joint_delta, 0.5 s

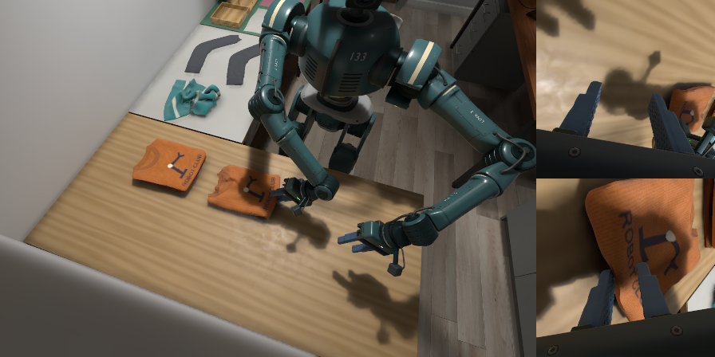R joints 85 -21 -125 61 -95 101 -111, 434 2 827, 16 -69 -70, 16 -68 71, 25. L joints 75 68 -86 96 -72 55 34, 496 278 903, 23 -51 -83, 19 -81 55, 51. Torso joints 387. Base. Camera 813 182 1673, -43 -25 -87, -51 86 1

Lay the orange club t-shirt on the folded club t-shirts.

R492480503474498515494518 L489465472497515419505497 B500500500
